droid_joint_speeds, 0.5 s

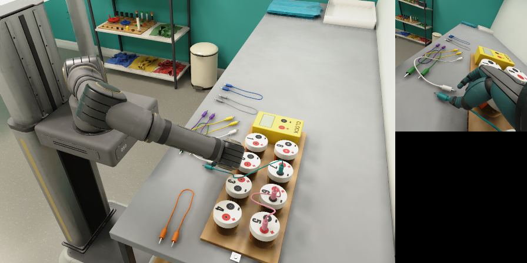R joints 48 74 58 86 -18 63 -64, 442 56 56, -45 11 -89, 24 97 0, 13, tips 13 21 104, 13 57 105, 5 36 63. Torso joints 581. Base. Camera 653 -598 730, -30 71 -63, 92 38 -1

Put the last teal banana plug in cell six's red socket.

[0.03, 0.06, -0.08, 0.11, -0.04, -0.17, -0.03, 0.84, 0.000, 0.000, 0.000, 0.000, 0.000, 0.000, 0.000, 0.000, 0.000, 0.000, 0.000, 0.000, 0.000]
